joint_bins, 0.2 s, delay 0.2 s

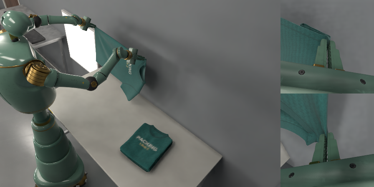R joints 55 14 -24 65 16 -67 117, 737 -291 561, 87 -21 -44, 48 31 82, 4. L joints 84 43 -89 69 57 -44 -29, 718 338 562, 86 3 -51, 51 1 86, 5. Torso joints 633. Base. Camera -214 -1297 1496, 50 53 -68, 76 -65 5

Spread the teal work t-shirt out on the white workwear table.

134 122 123 105 106 157 135 14 119 125 135 119 100 140 140 15 128 128 128 128
